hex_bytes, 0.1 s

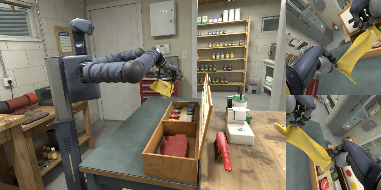R 158 206 1088, 12 99 5, 84 -13 53, 0, tips 13 48 121, 18 56 125, 2 57 125, -13 51 122, -28 53 110. L 104 205 1255, 11 99 5, -99 12 -4, 0, tips 16 -37 125, 21 -52 126, 8 -49 126, -13 -47 122, -28 -49 110. Base. Camera 432, -2 25 97, 100 7 0

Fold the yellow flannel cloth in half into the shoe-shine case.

7997C97FC7FF8077C4FFF8008008008008008008008008008008008008008008008808227F78077F47C5FFF800800800800800800800800800800800800800800800800800800
